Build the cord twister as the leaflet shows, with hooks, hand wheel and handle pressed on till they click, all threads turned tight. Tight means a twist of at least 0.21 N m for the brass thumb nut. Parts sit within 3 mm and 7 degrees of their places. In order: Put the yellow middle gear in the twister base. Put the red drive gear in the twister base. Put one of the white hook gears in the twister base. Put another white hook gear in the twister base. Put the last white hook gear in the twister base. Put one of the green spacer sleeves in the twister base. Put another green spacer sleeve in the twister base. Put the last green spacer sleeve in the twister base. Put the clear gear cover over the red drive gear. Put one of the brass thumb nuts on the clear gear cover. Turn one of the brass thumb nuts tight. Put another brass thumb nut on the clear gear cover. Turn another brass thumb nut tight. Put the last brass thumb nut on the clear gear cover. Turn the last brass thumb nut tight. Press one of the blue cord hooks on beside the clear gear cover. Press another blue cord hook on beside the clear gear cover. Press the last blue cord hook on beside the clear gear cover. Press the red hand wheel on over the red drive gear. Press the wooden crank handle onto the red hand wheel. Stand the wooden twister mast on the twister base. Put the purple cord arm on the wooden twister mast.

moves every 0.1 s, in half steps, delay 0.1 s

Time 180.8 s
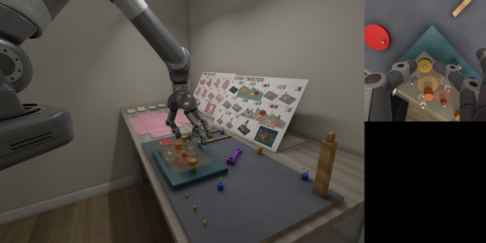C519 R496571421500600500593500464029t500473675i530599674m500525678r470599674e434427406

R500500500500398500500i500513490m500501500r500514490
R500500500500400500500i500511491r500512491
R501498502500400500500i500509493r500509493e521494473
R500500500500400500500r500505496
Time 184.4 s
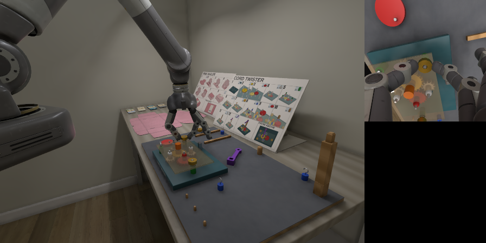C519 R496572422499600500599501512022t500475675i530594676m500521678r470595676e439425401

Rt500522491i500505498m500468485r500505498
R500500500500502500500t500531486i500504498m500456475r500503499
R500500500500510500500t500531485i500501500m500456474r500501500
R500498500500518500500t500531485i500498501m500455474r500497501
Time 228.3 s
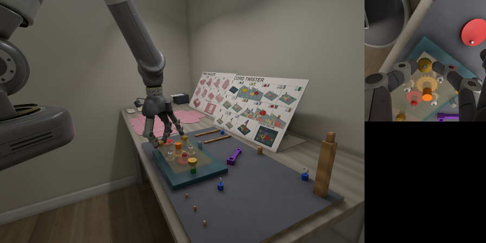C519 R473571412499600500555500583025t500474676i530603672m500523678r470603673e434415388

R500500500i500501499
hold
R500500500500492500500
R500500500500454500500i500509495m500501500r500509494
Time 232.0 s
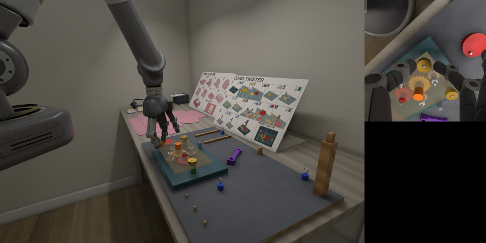C519 R473571413500600500523501597030t500472676i530604672m500525678r470607670e436415386

R500500500500394500500i500506496r500505497
R500500500500394500500i500513491m500501500r500510493
R500500500500392500500i500514490r500512491
R499500498500392500500t500499500i500513490r500511492
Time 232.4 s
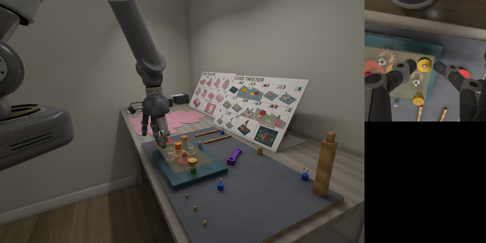C519 R473571412500600499444501583030t500472676i530610669m500525678r470612667e441414380

R499500498500394500500i500509493m500501500r500507494
R500500500500402500500t500504500i500506495m500496500r500504496e517502480
R500502500500438500500t500505500
R498504501500478500500m500496500
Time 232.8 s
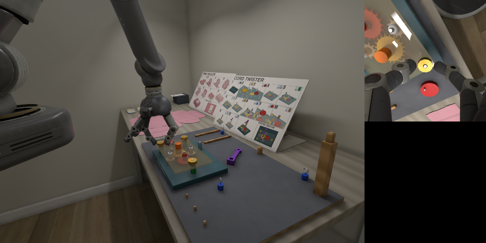C519 R473571412501600500401501516030t500472676i530624658m500526678r470621661e446415375

Rt500502499m500497499r500504496
R500502500501510502500t500505498i500499501m500492497r500502499
R500502500501542502500t500509497i500495504m500487495r500497502
R500500500500576500500i500491507r500494505
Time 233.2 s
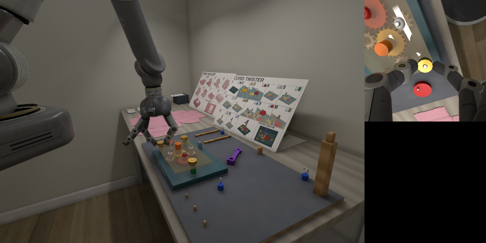C519 R473572412500600500400500509024t500475676i530622659m500523678r470620662e447415375

R498500501500590500500i500491507m500487496r500492506
R500500500500592500500t500508497i500492506r500492506
R500500500500594500500t500509497i500492505
R498500501500586500500i500493505r500498501
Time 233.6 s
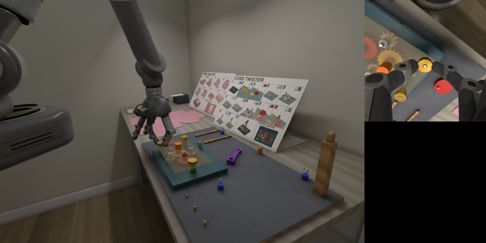C519 R473572412500600500425500566022t500476675i530613667m500521677r470610669e443415379

R500500500500552500500i500494504
R500500500500518500500i500495503
Ri500499500
Ri500500499r500504497
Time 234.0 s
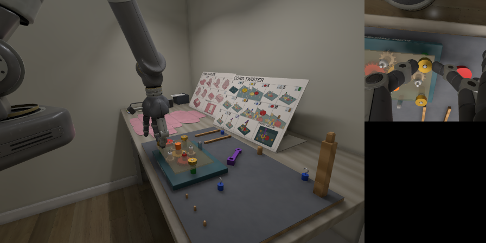C519 R473572412500600500458500591022t500476675i530605672m500521677r470604673e441414382

Rt500512496i500499500m500483494r500506496
Rt500522491i500498501m500469486r500508495
R500500500500502500500t500531485i500496502m500457475r500507495
R500500500500510500500i500495502m500457475r500505497
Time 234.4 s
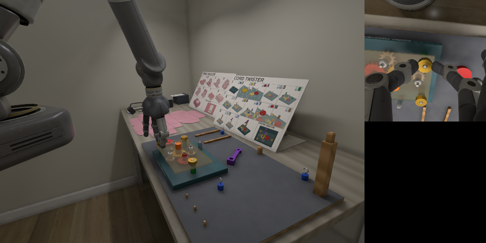C519 R473572412500600500458500591021t500476675i530603672m500521677r470605672e441414382

R500500500500520500500t500531485i500495502m500456475r500501499
R501500502500532500500i500495502r500497502
R501500502500544500500
R499500502500550500500
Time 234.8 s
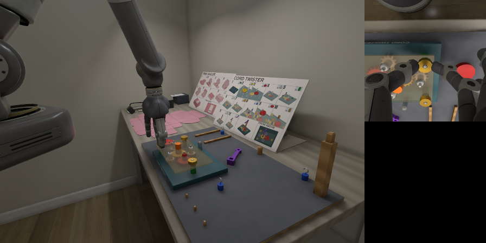C519 R473572412500600500471500596020t500477675i530597675m500520677r470608670e440415383

R501500502500550500500
R501500502500532500500
R499500502500512500500
R498500501500504500500
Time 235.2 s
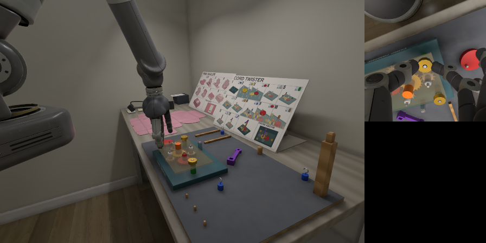C519 R473572412500600500502500600020t500477675i530596676m500520677r470606672e438415385

hold
R498500501500504500500
R498500501500520500500
R498500501500536500500
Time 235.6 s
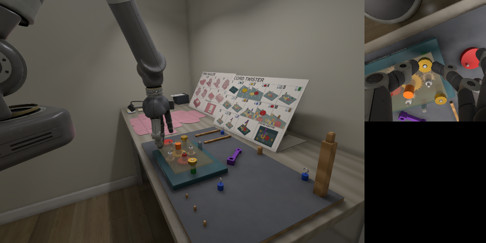C519 R473572412500600500504500600020t500477675i530596676m500520677r470606672e438415385

R494500502500526500500
hold
hold
Rt500524490m500466483
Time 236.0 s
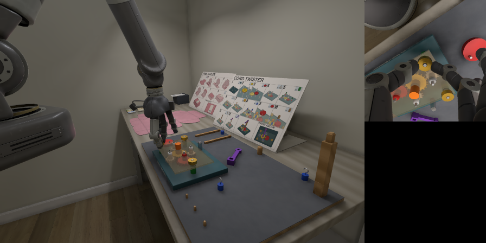C519 R474572412500600500520500598020t500477675i530596676m500520677r470606672e437415386

Rt500508497m500488496
Rt500499500m500501500
Rt500498500m500502500
Rt500498500m500503500
Rt500497500m500503500
Rt500495500i500514493m500506500r500509494
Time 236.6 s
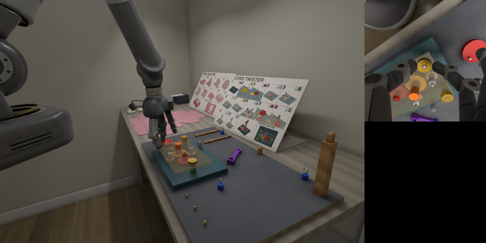C519 R473572412500600500521500598026t500473675i530596676m500523677r470606672e437415386

Rt500494500i500520488r500514490
R502500499500502500500t500494501i500519488m500504501r500513490
Rt500495501i500515489r500510491
R500498500t500502501i500512491m500497501r500508493
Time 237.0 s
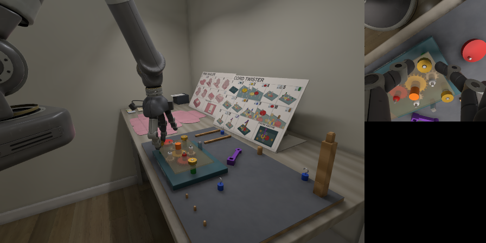C519 R473572412500600500521500598037t500468676i530615665m500528678r470618663e437415386

R500488500t500504500m500495500
R500474500501498502500t500505500m500496500
R506458505501496502500t500501500r500503497
R513446509500492500500t500506498i500498502m500491497r500500499e469480480
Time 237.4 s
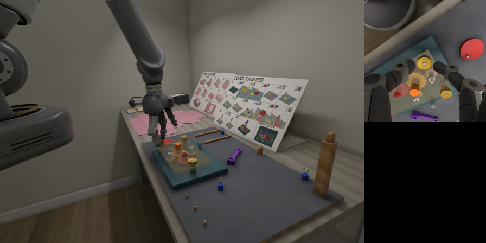C519 R473568412500600500521500598030t500471676i530625657m500525678r470623658e435413384

R531446520500484500500t500503500i500500499m500499500r500501499
R549452532500476500500t500507498i500498502m500491497r500501499
R562472540500470500500t500500501i500501499m500504502r500503497
R569492544500464500500i500504496m500504501r500505496
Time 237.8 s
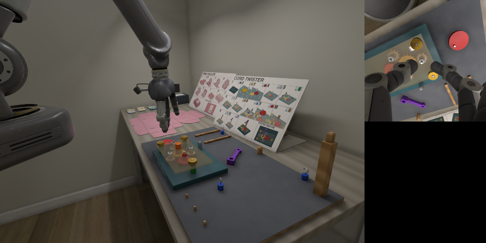C519 R481557418500600501506500600020t500475675i530622660m500518676r470621661e432410380

R570508548502464499500t500498501i500503497
R570516548502464499500
R572520546502464499500i500503497
R570520546502464499500
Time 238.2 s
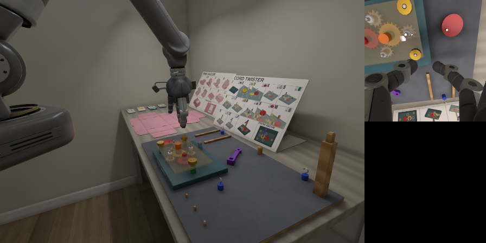C519 R497559429499600501478499598026t500474676i530622660m500524678r470623659e442417385

R570522546502464499500i500504496
R570522546502464499500
R570522546502464499500
R570522546504464499500
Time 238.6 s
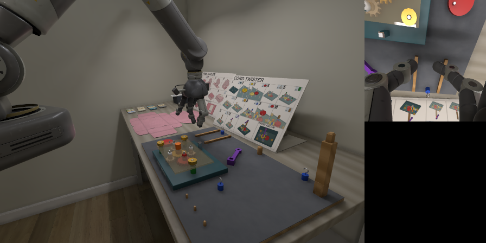C519 R512564439498600501452498588027t500474676i530622659m500524678r470623658e455428390

R571522544504464499500
R571522544502464499500
R570522546502464499500
R568522547502466499500
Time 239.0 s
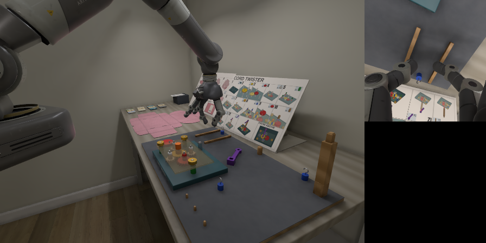C519 R528568449497600501429497571027t500474676i530622659m500524678r470623658e466442394

R560518541502470499500
R549516534502474499500
R536510525502482499500
R523506516502488499500
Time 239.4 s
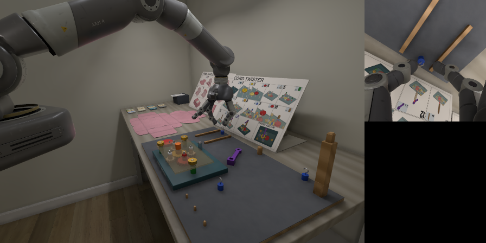C519 R540572458496600501415496553027t500474676i530622659m500524678r470623658e474459398

R511502509
hold
R500500500
hold
R499502498
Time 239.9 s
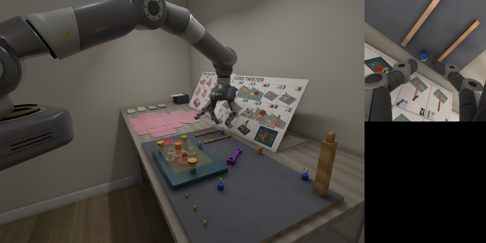C519 R542573459496600502414496550027t500474676i530622659m500524678r470623658e476465399

R499512498
R499522498
R499536498
R499542498501500498500t500504500i500503497m500496500r500501498
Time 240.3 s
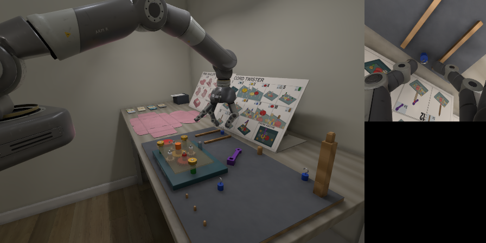C519 R542577459496600502414496550027t500474676i530622659m500524678r470623658e476466400

R500538500t500505500m500495500
R500528500t500505500
R500514500t500505500i500503497m500495500
Rt500505500m500495500
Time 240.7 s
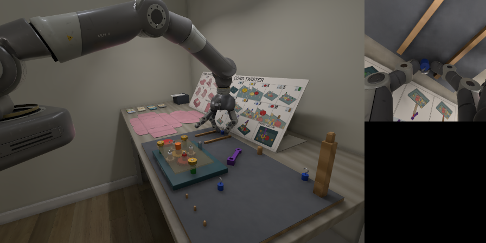C519 R542584459497600502414496550018t500478676i530621660m500519678r470620662e477470400

Rt500501500m500499500
R500500500t500503499i500503497m500495498r500504496
R500500500t500505498i500499500m500491496r500501499
R500494500t500507497i500495504m500489495r500497503
